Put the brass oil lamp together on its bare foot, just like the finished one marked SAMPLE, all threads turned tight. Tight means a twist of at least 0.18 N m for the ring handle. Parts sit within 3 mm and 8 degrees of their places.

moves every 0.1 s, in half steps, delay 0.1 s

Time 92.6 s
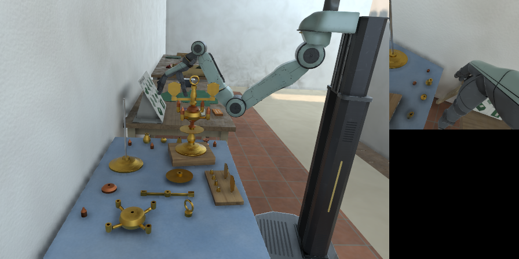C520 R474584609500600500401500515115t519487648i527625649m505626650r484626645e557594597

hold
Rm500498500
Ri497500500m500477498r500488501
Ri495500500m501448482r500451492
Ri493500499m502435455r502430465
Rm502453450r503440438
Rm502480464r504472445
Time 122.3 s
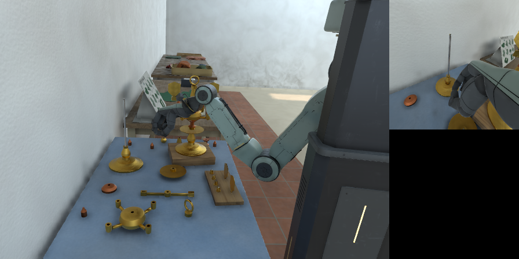C520 R467606512459587472437495577000t522548628i525563631m508553589r487548579e573615478

R514524497500516500500t500494501i499507500m500500499r500500499
R521538494500526500500t500487499i498517500m500500502r500500503
R525548495500532500500t500485501i498515500
R528552498500534500500t500486502i498514500m500500502
R531552502500534500500t500493501i499507500
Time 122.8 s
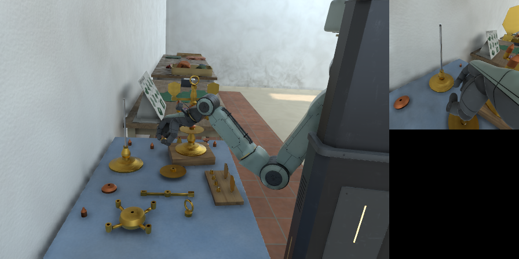C520 R473617512453586482457495590014t522533629i523579630m508552589r487548579e581620471

R531550502500534498500
R531550502500536498500t500499499
R533550503500536500500
R533548503500534500500
R533546502498534500500
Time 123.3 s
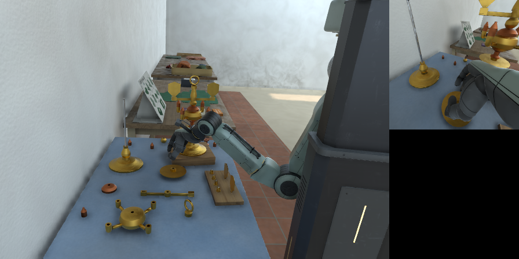C520 R482630514450586498489496599019t522530629i523583630m508552590r487548579e591624464

R533546502498534498500
R529542502500532498500
R525536501500526500500
R518524500500518500500
R508510500
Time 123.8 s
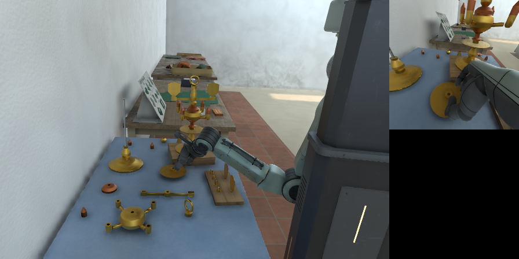C520 R489640515450586511516497599019t522530629i523583630m508552590r487548579e595625461

hold
hold
hold
R490508502
R479516506500500498500
R473518506
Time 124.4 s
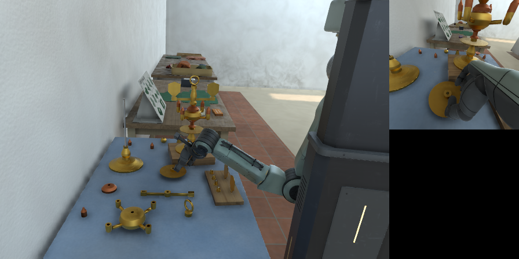C520 R488642515451586511516497599019t522530629i523583630m508552590r487548579e593625462

R472518504
R482520502
R496520501
R502516500
hold
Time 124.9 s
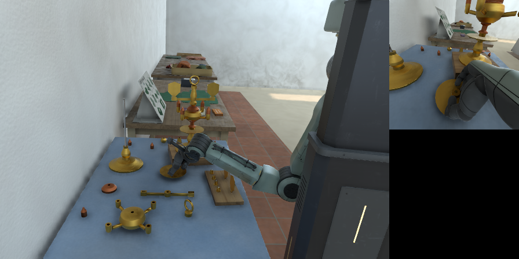C520 R483647516452587511516497599019t522530629i523583630m508552590r487548579e591624462

R500504500
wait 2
Rt500503500i501497500
R500506500t500505500i501495500
hold
Ri500495500
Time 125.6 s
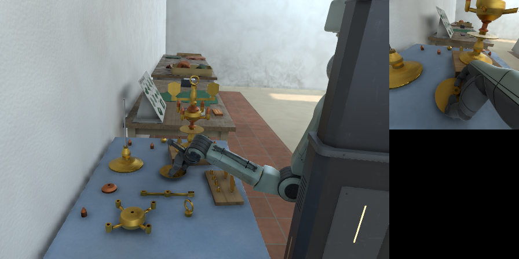C520 R483648516451587510516497599013t523533628i524579630m508552590r487548579e591624462

R500504502i500495500
Rt499501501i500495500
Rt499502501i500501500
Rt499503501
Rt499504500
Rt499501499i501496499
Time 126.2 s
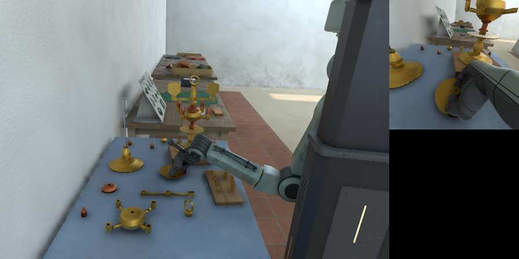C520 R483648516451587510516497599010t523536629i523577631m508552590r487548579e591624462

Rt500507497i502490496m500500497r500500497
Rt500512494i502485493m500499496r500500496
R500498502t500515494i502486493
R502486500i503486493m500500496r500500497
R500468498t501513495i503487494m500500496r500500497
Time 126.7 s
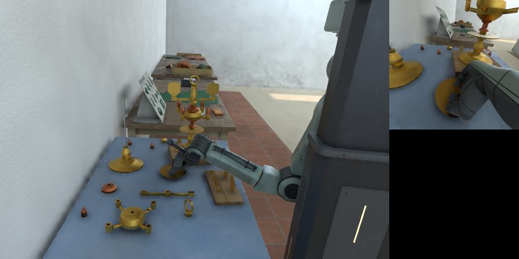C520 R483647516452587510516497599006t522537628i524574630m508552585r487548575e591624462

R491446496501500504500t502514494i502486494m500500496r500500497
R485428495t503515493i502486493m500500496r500501497
R475414499501498506500t503516492i502485492m500500496r500501497
R466406503502498508500t503517492i503484492m500500496r500501497
R463404508501498506500
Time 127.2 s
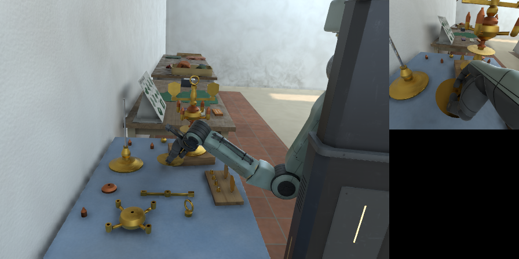C520 R478628515447584511516497599006t522538629i524574631m508552579r487549570e582621464

R459402510501498504500m500501498r500501498
R456402513500500502500
R454404513500502502500
R452406514m500501499r500502499
R452408514502502502500
